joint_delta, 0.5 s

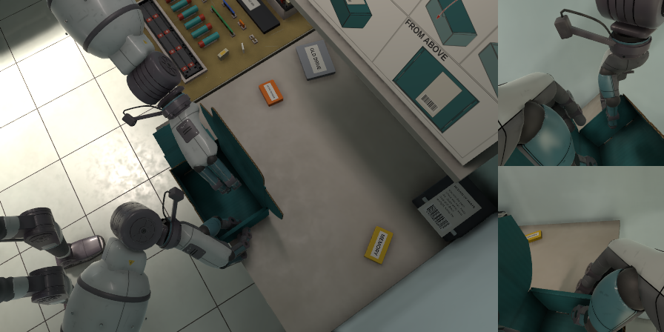R joints 51 40 -44 116 2 -91 137, 732 -221 41, 61 29 -74, 26 -95 -16, 4, tips 21 47 151, 30 70 153, 7 72 153. L joints 119 30 -121 98 56 3 20, 736 -107 118, 28 -37 -88, -16 89 -42, 50, tips 21 -23 153, 30 -93 154, 6 -93 154. Torso joints 465. Base. Camera 753 -398 934, 6 33 -94, 94 -34 -6

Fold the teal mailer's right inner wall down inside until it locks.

R500500501499503502500496t504527489i499483492m500487493 L493410500418510502523501t500500500i500500500m499500500 B500500500
